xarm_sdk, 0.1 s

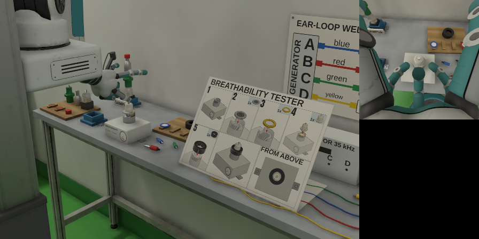R 465 211 169, 80 9 -59, -41 -64 -65, 98, tips 0 -119 127, 110 -36 130, 18 25 146, 12 -18 94, -29 -10 147. Camera -411 -922 624, 67 65 -36, 70 -72 0
arm.set_servo_cartesian([464.9, 211.3, 168.8, -132.2, -28.3, -60.4])
arm.set_gripper_position(525)
arm.move_thumb(0.0, -118.7, 127.2)
arm.move_index(110.3, -35.8, 130.2)
arm.move_middle(18.1, 24.7, 146.5)
arm.move_ring(11.9, -17.5, 93.6)
arm.move_little(-29.0, -9.9, 146.5)

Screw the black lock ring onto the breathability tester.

arm.set_servo_cartesian([460.0, 210.4, 174.9, -132.2, -28.3, -60.5])
arm.set_gripper_position(524)
arm.move_thumb(0.0, -118.8, 127.1)
arm.move_index(111.4, -36.1, 129.1)
arm.move_middle(18.0, 24.8, 146.5)
arm.move_ring(11.9, -17.4, 93.6)
arm.move_little(-28.9, -9.8, 146.6)
